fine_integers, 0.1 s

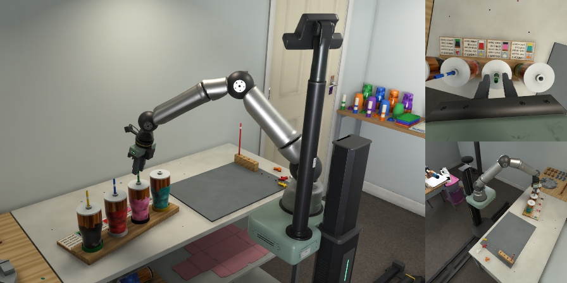R 542 401 255, 26 9 -96, 34 -94 0, 26. Base. Camera -760 1164 986, 69 -61 -38, -66 -76 2
54215,40100,25499,-30203,-5262,-4266,2621,0,0,0

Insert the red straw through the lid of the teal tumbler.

54583,38487,28800,-30217,-5258,-4251,2621,2,5,0
